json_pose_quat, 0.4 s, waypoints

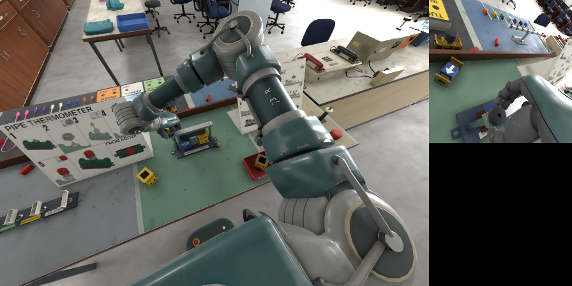R 527 -7 168, 0 0 -100, 60 -80 0, 35, tips 15 22 124, 23 72 125, 7 72 125, -10 40 66, -21 39 59. Base. Head -24 57. Camera 118 -29 654, 49 -22 -84, -41 -91 0
{"arm": {"position": [0.527, -0.007, 0.168], "rotation": [0.002, 0.949, 0.315, 0.001], "gripper": 0.035, "thumb": [0.015, 0.022, 0.124], "index": [0.023, 0.072, 0.125], "middle": [0.007, 0.072, 0.125], "ring": [-0.010, 0.040, 0.066], "little": [-0.021, 0.039, 0.059]}, "base": [0.000, 0.000, 0.000], "head": [-0.420, 1.001]}

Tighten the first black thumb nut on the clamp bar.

{"arm": {"position": [0.528, -0.007, 0.167], "rotation": [0.001, 0.716, 0.698, 0.001], "thumb": [0.015, 0.021, 0.124], "little": [-0.021, 0.039, 0.058]}}
